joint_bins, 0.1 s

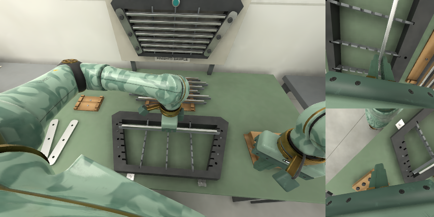R joints -45 147 38 137 111 -57 110, 322 -179 152, -1 1 -100, 16 99 1, 0. L joints 72 34 -84 120 107 -114 51, 367 109 87, 1 0 -100, 94 33 1, 8. Torso joints 365. Base. Head 23 53. Camera 125 30 544, 56 24 -80, 40 -92 0

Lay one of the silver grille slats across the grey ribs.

128 128 128 128 128 128 128 0 125 128 128 126 126 130 126 1 128 128 128 128 128 128
